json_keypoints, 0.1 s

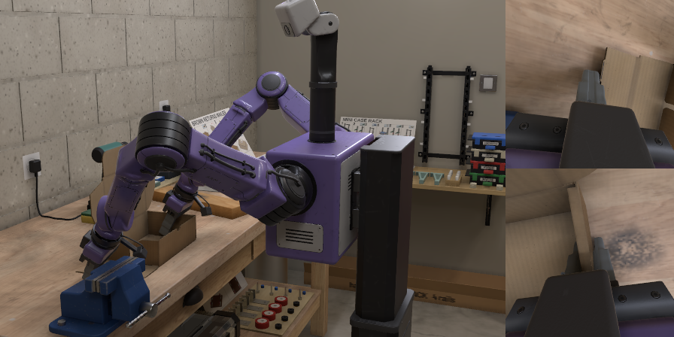R 557 -117 902, 48 1 -88, 7 -100 3, 14. L 532 278 908, 51 -15 -84, 8 -97 22, 0. Base. Camera -398 1443 1487, 39 -90 -22, -92 -40 0
{"right": {"points": [499.8, -118.5, 1007.2, 556.2, -100.6, 901.5, 558.7, -134.3, 902.5]}, "left": {"points": [470.1, 296.0, 1009.7, 532.5, 268.2, 910.6, 531.0, 287.7, 906.2]}, "base": [0.0, 0.0, 0.000]}

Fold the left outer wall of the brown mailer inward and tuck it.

{"right": {"points": [499.6, -115.1, 1000.8, 558.4, -103.5, 895.8, 560.2, -132.0, 897.6]}, "left": {"points": [471.9, 291.7, 1026.8, 535.4, 252.5, 932.2, 533.9, 271.4, 925.5]}}
